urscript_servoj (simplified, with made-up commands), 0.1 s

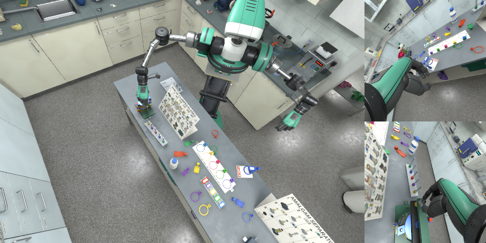R joints 94 85 -97 86 105 -51 -23, 494 -484 198, -2 2 -100, 95 32 -1, 5, tips 8 32 123, 16 61 124, 6 44 74, -10 40 66, -22 40 60. L joints 30 72 -1 103 84 -83 -7, 468 401 322, 0 0 -100, -92 39 0, 18, tips 15 -31 124, 23 -64 125, 6 -63 125, -10 -40 66, -22 -39 59. Torso joints 339. Base. Camera 1100 -162 1214, -46 -3 -88, -27 96 10
right: servoj([1.6436, 1.4843, -1.6974, 1.4984, 1.8398, -0.8885, -0.4043])
right: rq_move(240)
right: set_thumb([0.008, 0.032, 0.123])
right: set_index([0.016, 0.061, 0.124])
right: set_middle([0.006, 0.044, 0.074])
right: set_ring([-0.010, 0.040, 0.066])
right: set_little([-0.022, 0.040, 0.060])
left: servoj([0.5240, 1.2593, -0.0260, 1.7915, 1.4645, -1.4435, -0.1305])
left: rq_move(208)
left: set_thumb([0.015, -0.031, 0.124])
left: set_index([0.023, -0.064, 0.125])
left: set_middle([0.006, -0.063, 0.125])
left: set_ring([-0.010, -0.040, 0.066])
left: set_little([-0.022, -0.039, 0.059])
set_torso([0.339])
set_base([0.000, 0.000, 0.0000])

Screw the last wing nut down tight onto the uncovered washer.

right: servoj([1.6221, 1.4359, -1.6625, 1.3861, 2.0292, -0.9950, -0.7661])
right: rq_move(224)
right: set_thumb([0.036, 0.031, 0.122])
right: set_index([0.008, 0.071, 0.124])
right: set_ring([-0.010, 0.041, 0.066])
right: set_little([-0.021, 0.039, 0.059])
left: servoj([0.5087, 1.2632, -0.0128, 1.7897, 1.4702, -1.4396, -0.1361])
left: set_thumb([0.015, -0.030, 0.124])
left: set_index([0.024, -0.064, 0.125])
left: set_little([-0.021, -0.039, 0.059])
set_base([0.000, 0.000, 0.0001])
